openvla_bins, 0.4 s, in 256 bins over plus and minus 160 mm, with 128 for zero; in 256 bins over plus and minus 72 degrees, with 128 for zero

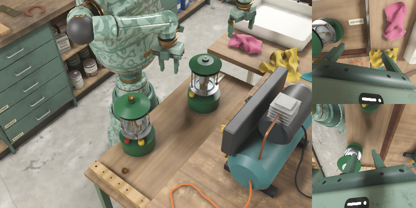R 51 -136 1291, 7 69 72, 93 21 -29, 45. L 390 -338 1545, 7 70 71, 86 -40 31, 110. Base. Camera 1209, -6 -69 -72

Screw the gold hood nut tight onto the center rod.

68 185 95 130 146 146 112 128 128 128 128 128 128 254 128 128 128
